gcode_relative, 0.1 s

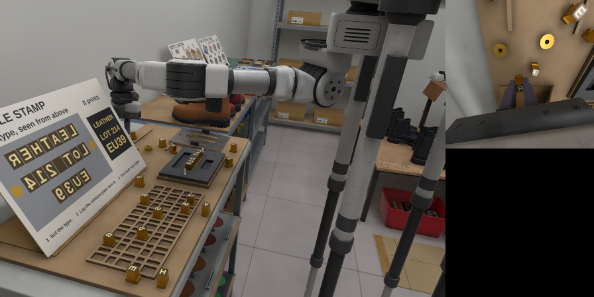R 817 43 73, -5 17 -98, -96 -28 0, 15. Base. Camera 268 891 502, 22 -88 -42, -96 -27 6

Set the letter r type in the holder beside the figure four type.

G91 G1 X-17.3 Y-6.1 Z5.6 A-0.3 B-0.3 C4.9 S0.2
